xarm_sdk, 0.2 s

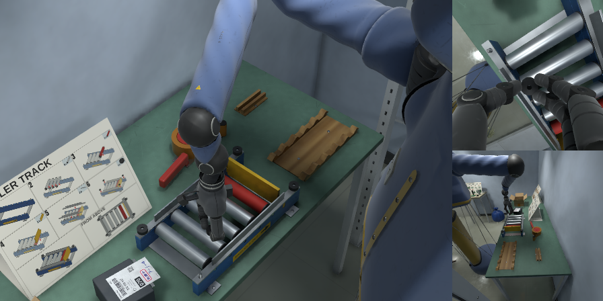R 526 -193 140, 0 0 -100, 44 -90 1, 18, tips 0 -21 176, 15 20 178, -15 19 178. Base. Camera 296 779 1460, 14 -68 -72, -98 -20 1
arm.set_servo_cartesian([525.6, -193.1, 140.3, 179.7, -0.1, 26.1])
arm.set_gripper_position(101)
arm.move_thumb(0.0, -20.9, 175.7)
arm.move_index(15.2, 20.1, 177.7)
arm.move_middle(-15.2, 19.4, 177.6)
base.move(0.0, 0.0, 0.0)

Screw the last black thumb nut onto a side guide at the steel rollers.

arm.set_servo_cartesian([523.0, -152.1, 138.0, 179.8, -0.1, 35.1])
arm.set_gripper_position(20)
arm.move_thumb(0.0, -7.7, 170.9)
arm.move_index(15.2, 8.1, 173.7)
arm.move_middle(-15.2, 8.7, 173.8)
